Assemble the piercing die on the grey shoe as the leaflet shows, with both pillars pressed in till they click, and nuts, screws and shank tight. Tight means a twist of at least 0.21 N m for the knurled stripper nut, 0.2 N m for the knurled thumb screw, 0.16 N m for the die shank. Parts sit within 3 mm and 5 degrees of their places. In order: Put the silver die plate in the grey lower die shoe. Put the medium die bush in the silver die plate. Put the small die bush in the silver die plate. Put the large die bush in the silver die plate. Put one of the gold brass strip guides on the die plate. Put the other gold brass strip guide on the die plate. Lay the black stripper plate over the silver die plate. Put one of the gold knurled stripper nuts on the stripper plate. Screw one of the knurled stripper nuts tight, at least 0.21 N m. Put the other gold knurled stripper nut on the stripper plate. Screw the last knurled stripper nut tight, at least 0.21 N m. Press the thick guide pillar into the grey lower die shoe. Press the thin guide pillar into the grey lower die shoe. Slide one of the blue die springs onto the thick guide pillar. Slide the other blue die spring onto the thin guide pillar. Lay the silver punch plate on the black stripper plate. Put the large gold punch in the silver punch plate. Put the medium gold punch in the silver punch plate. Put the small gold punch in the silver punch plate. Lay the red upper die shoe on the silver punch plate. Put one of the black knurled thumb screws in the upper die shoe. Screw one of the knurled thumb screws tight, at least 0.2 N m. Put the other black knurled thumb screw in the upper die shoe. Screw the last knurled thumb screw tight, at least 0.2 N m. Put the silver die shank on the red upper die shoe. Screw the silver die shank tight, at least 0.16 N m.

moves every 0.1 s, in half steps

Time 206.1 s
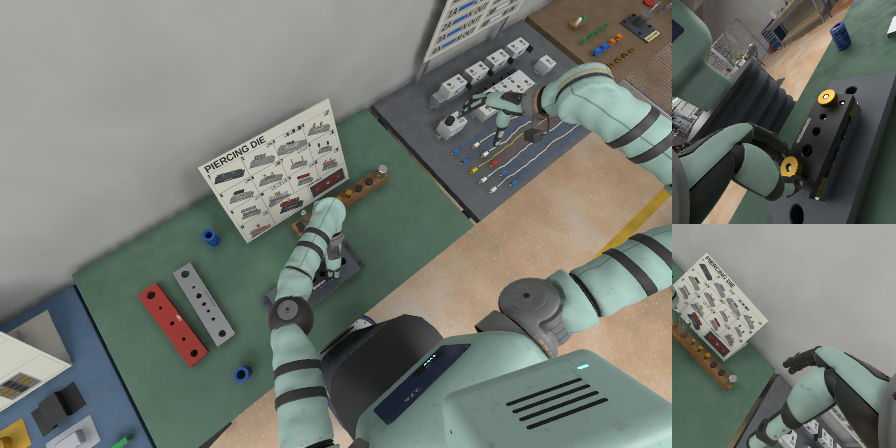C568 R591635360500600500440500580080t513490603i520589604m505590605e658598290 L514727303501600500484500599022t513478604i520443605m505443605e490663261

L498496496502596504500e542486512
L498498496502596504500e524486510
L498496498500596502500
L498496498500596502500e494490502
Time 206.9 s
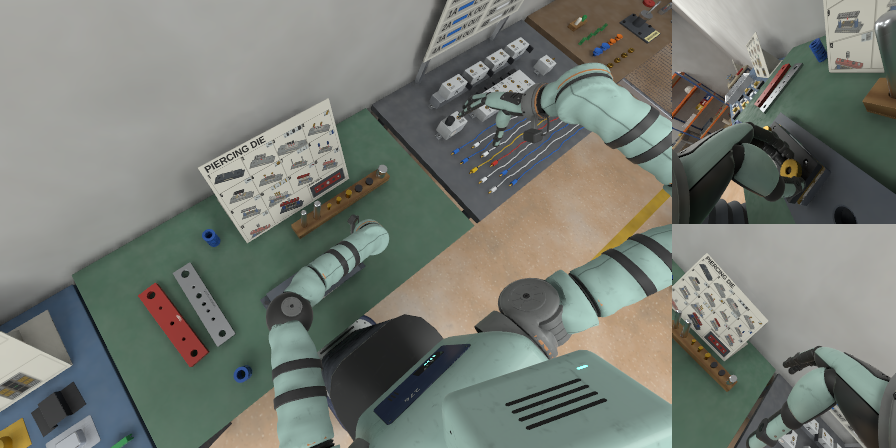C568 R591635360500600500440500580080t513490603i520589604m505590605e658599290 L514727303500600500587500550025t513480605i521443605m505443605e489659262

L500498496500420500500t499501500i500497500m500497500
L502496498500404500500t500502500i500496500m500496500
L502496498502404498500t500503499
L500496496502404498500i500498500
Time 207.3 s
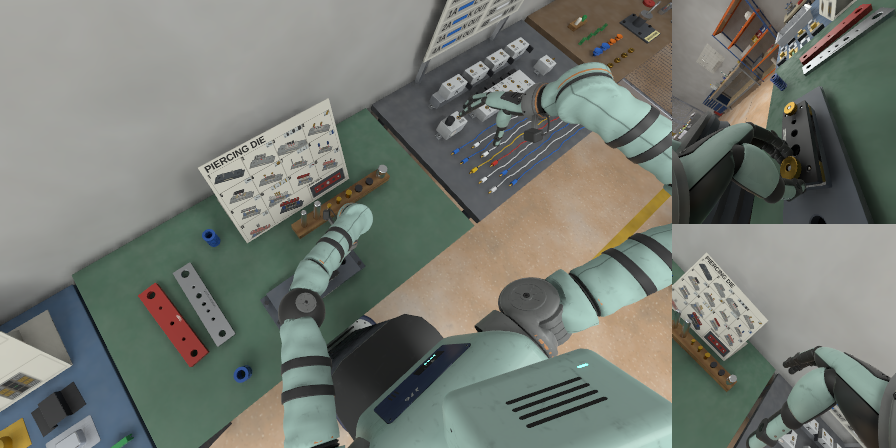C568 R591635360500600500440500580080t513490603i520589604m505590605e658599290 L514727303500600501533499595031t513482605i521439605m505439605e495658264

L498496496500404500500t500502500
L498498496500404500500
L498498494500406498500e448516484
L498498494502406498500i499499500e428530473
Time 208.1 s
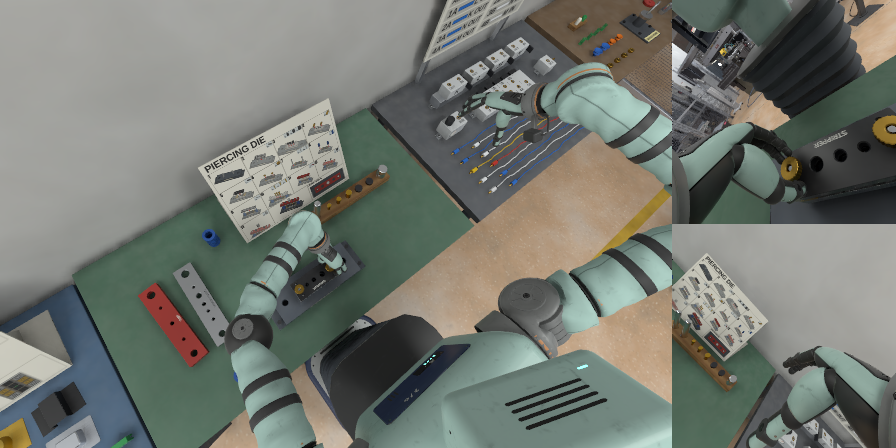C568 R591635360500600500440500580080t513490603i520589604m505590605e658598290 L514727303499600500409499542033t513484605i520438605m505438605e470664253

L500498496502404498500t500494500i500504500m501505500
L498498496502404498500
L500496496502426498500t500494500i500504500m500505500
L500496496502466498500t500495500i500504500m500503500
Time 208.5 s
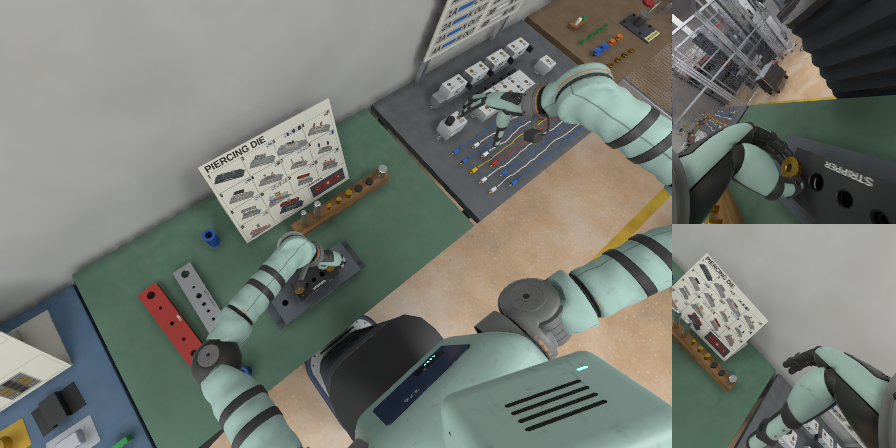C568 R591635360500600500440500580080t513490603i520589604m505590605e658598290 L514727303499600500401499483025t513479605i520442605m505442606e456665241

Lt500500499i500504500m500500499
L500498498i500502500
Lt501495499i500501500m500504499
L500496496502522500500t500493499
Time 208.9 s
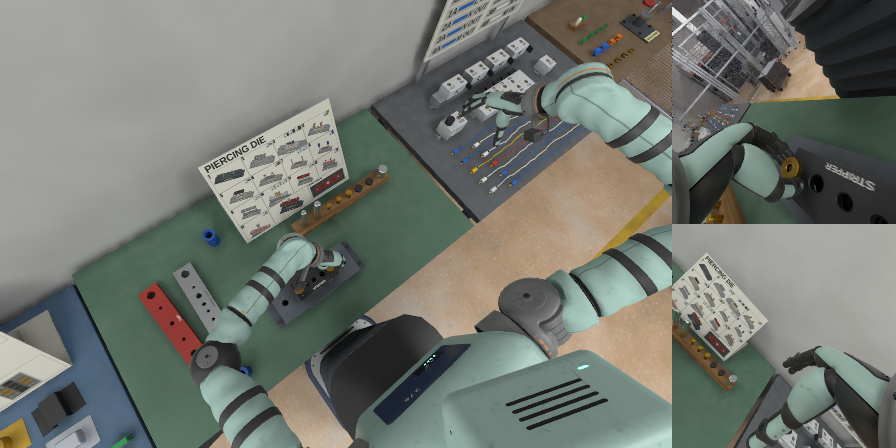C568 R591635360500600500440500580080t513490603i520589604m505590605e658598290 L514727303500600500401500485023t513479604i520443605m506443605e455665241

L498496496502560500500m500503500
L500498498500588500500t500495499
L500498498500596500500i500502499
L500496498500596502500m500504498
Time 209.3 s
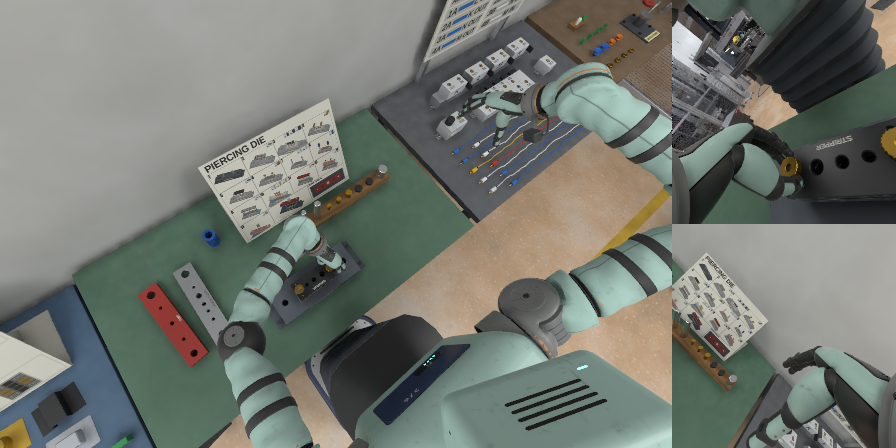C568 R591635360500600500440500580080t513490603i520589604m505590605e658598290 L514727303501600501412500547023t513478604i520442605m506442606e467666250

L502496498500596502500
L500496498500598502500t499495499
L500496496500596502500t499494499i499503500
L500496496500596504500m500504499
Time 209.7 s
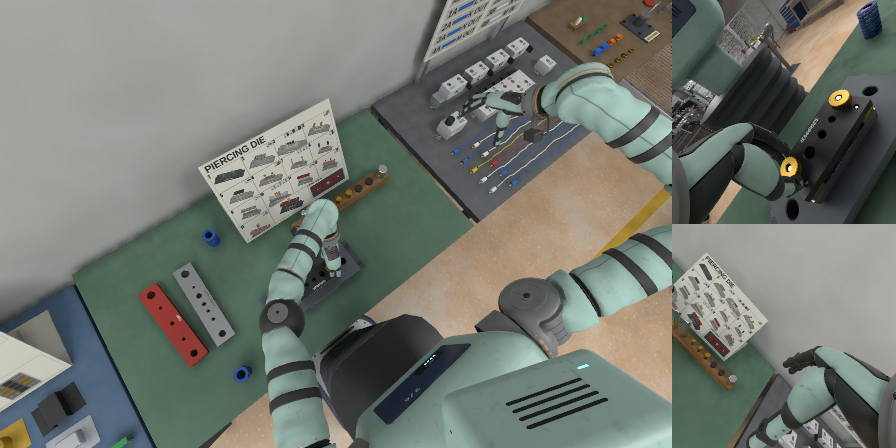C568 R591635360500600500440500580080t513490603i520589604m505590605e658598290 L514727303501600500466500594023t514478605i520443605m506443605e485663259

L500496498502596504500
L500496498502596502500i500502499e544486514
L498496496500596502500
L498496498502596504500e508486506
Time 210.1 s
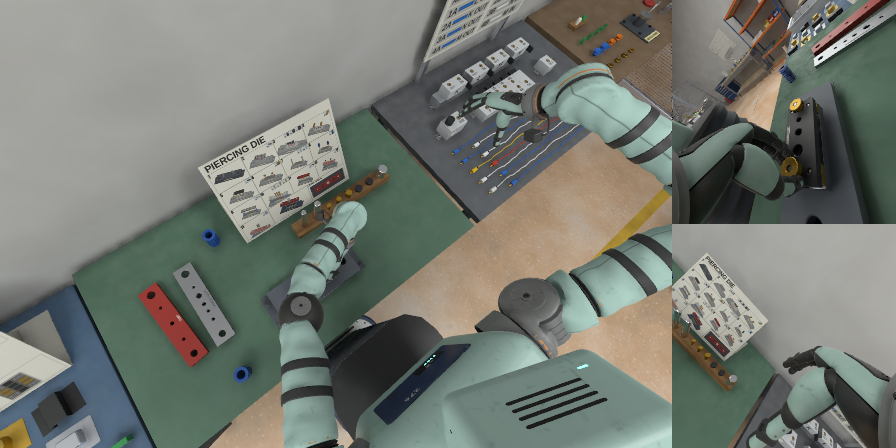C568 R591635360500600500440500580080t513490603i520589604m505590605e658599290 L514727303501600500538500593023t514478605i520443605m506443605e495661262

L498496498502596502500e492486502
L498496496500596502500t499497499i500501500m500502499
L498498496500596502500t501500500i500500501m500501500e470500496
L498498496500550500500t500501500i500499500m500499500
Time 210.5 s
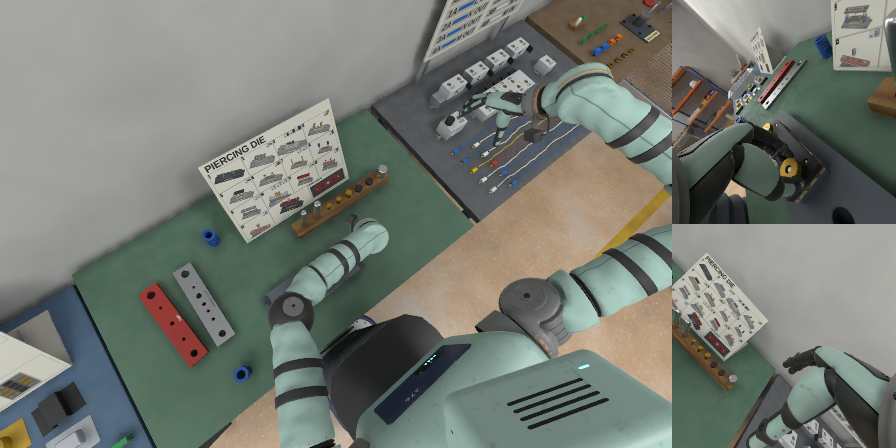C568 R591635360500600500440500580080t513490603i520589604m505590605e658598290 L514727303500600501588500547024t514479605i520443605m506443605e490660262

L498498496500474500500t500501500i500498500m500498500
L500496498500422500500t499501500i500497500m500497500
L500496498500404500500t500502500i500496500m500496500
L502496496502402498500t500503500
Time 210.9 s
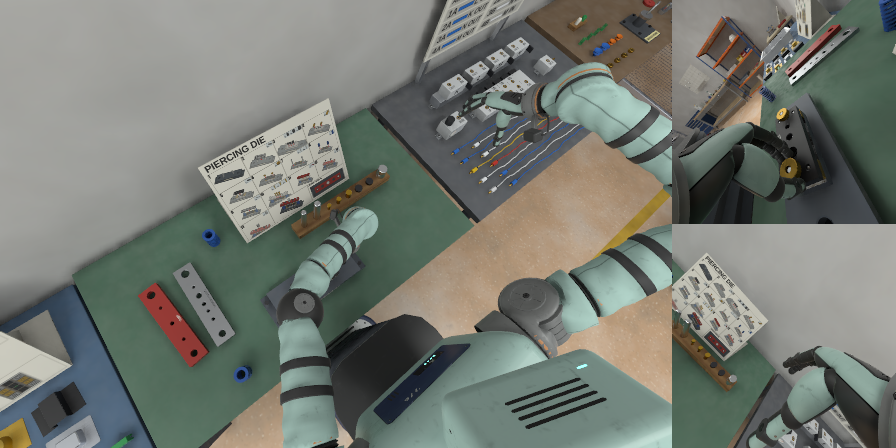C568 R591635360500600500440500580080t513490603i520589604m505590605e658599290 L514727303499600500549500587029t513481605i520439605m506439605e494658263

L500496496502404498500
L498496496500406500500m500499500
L498498496500406500500
L498498496500404498500t499500500
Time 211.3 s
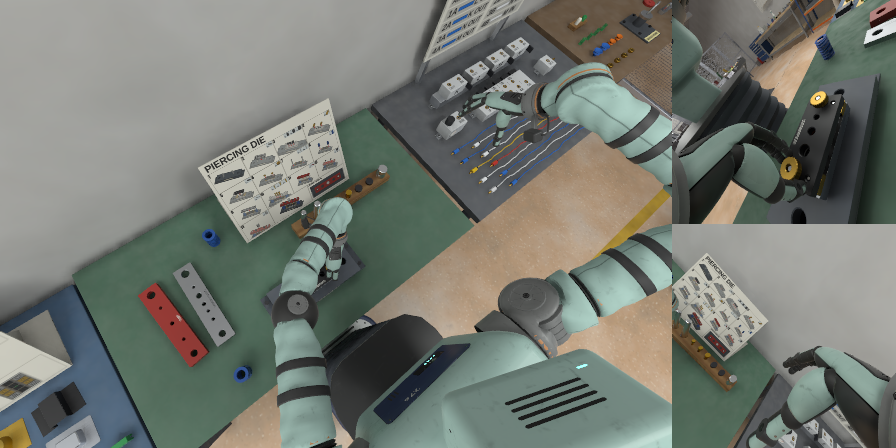C568 R591635360500600500440500580080t513490603i520589604m505590605e658599290 L514727303499600500478499598033t513483605i520438605m506438605e492658263

L500498496500404498500e432520473
L500498496502406498500
L498496496502404498500
L498496496500404498500
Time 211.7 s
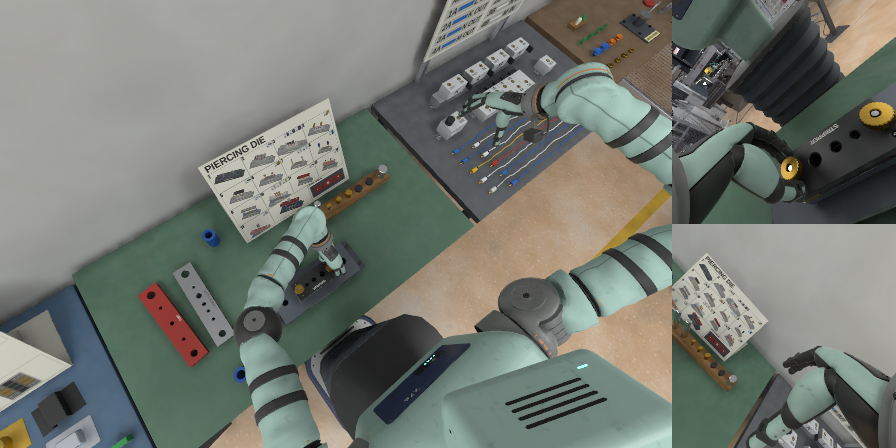C568 R591635360500600500440500580080t513490603i520589604m505590605e658598290 L514727303499600500418499558033t512483605i520438605m506438605e474661256

L498498496502406498500
L500498496502406500500t500493500i500505500m500505500e422500447
L500496496502404498500
L500496496502426496500t500493500m500505500
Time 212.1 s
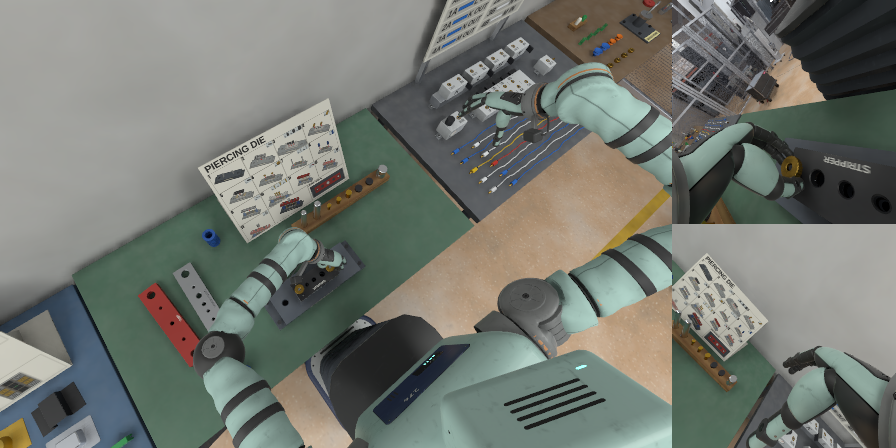C568 R591635360500600500440500580080t513490603i520589604m505590605e658599290 L514727303499600500400499490024t512479605i520442605m506442605e458661245

L500496496502466498500m500505500
Lt501496499m500502500
Lt502493498i500503500m500503499
hold
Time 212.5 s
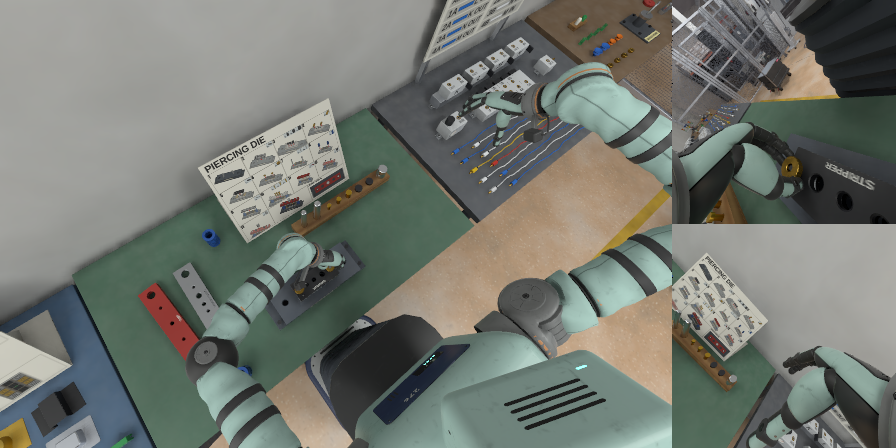C568 R591635360500600500440500580080t513490603i520589604m505590605e658599290 L514727303500600500402500482023t512478605i520443606m506443606e455661242

L500498496500522500500t502491498i499504499m500504498
L500498496500562500500i499504499
L500498496500588500500
L500496496500596500500e576496555
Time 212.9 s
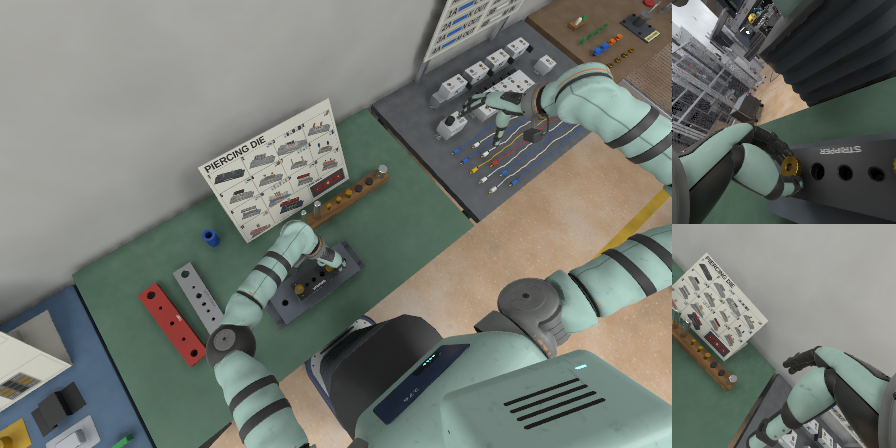C568 R591635360500600500440500580080t513490603i520589604m505590605e658599290 L514727303500600500405500530022t513477605i520443605m506443605e462663248

L500496496500596500500
L500496496500596502500
L498496496502596502500
L498496496502596502500
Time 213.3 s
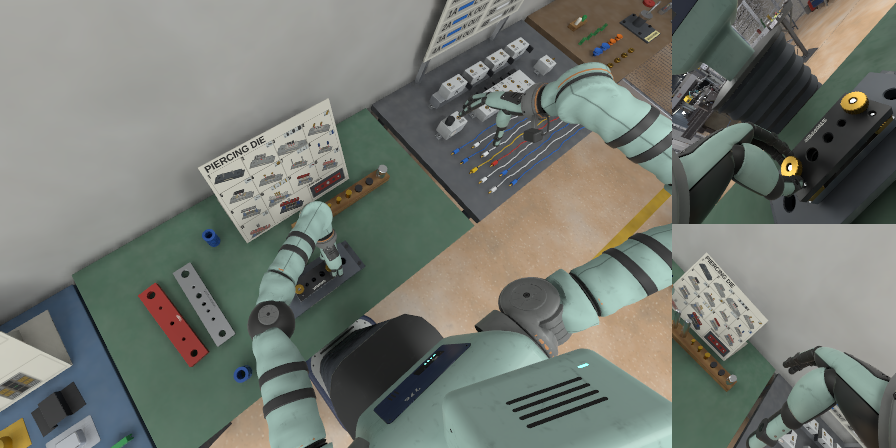C568 R591635360500600500440500580080t513490603i520589604m505590605e658598290 L514727303501600501450500586022t513477605i520442606m506443605e481662258

L498496496500596504500
L498496496500596504500
L498496496500596502500
L498496496500596502500
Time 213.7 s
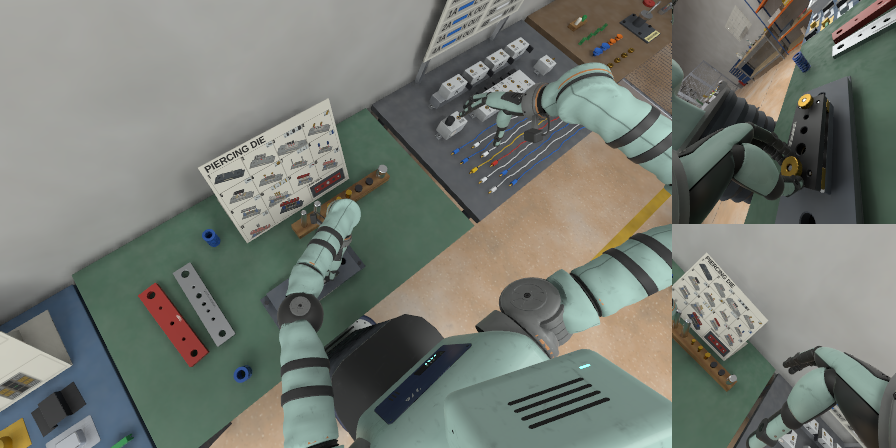C568 R592635360500600500440500580080t513490603i520589604m505590605e658598290 L514727303501600500521500598022t513477605i520442606m506443605e494661262

L498496498502596502500e506490504
L496498498502594502500e490484504
L496498496500594502500t500496499i500502499m500502499
L498496498500594502500t501500500i500499500m500501500e470500494
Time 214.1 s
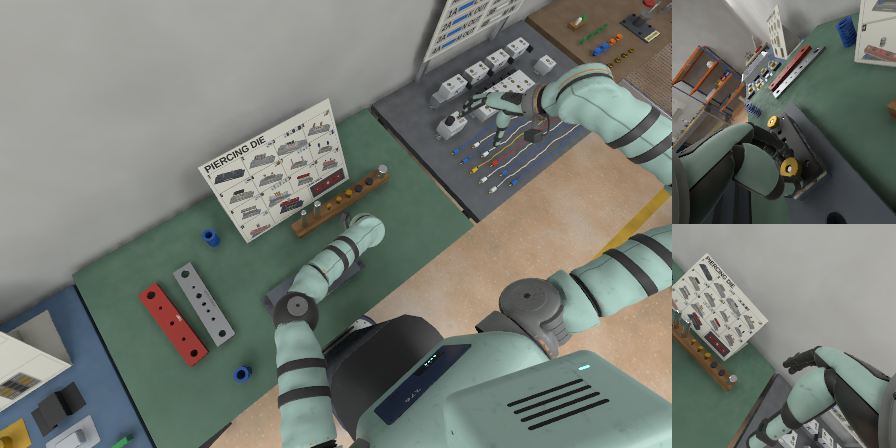C568 R591635360500600500440500580080t513490603i520589604m505590605e658598290 L514727303500600500581500559023t513478605i520443605m506443605e492660262

L498496498500550500500t500501500i500498500m500499500
L498498496500474500500t500501500i500497500m500498500
L500498496500422500500t500501500i500497500m500497500
L500496498500404498500t500502500i500496500m500496500
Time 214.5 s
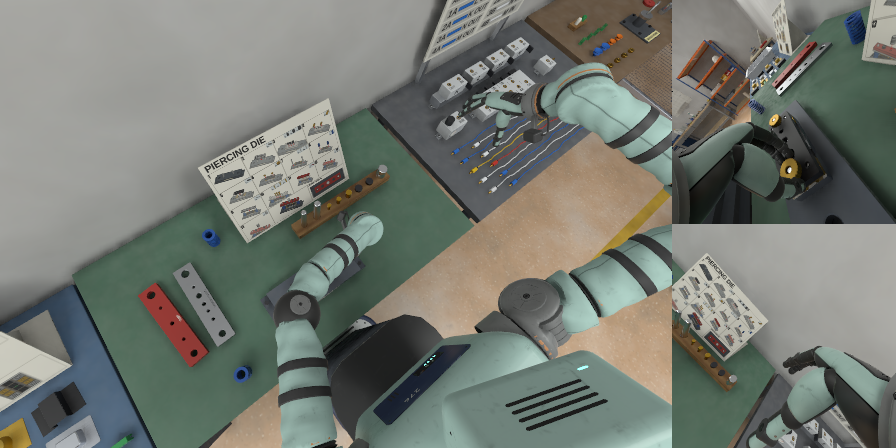C568 R591635360500600500440500580080t513490603i520589604m505590605e658598290 L514727303500600500565500576028t513481605i520440605m506441605e493658263

L500496498502402498500t500504499
L500498496502404500500t500503499m500498500
L500496496500404500500
L498496496500404498500
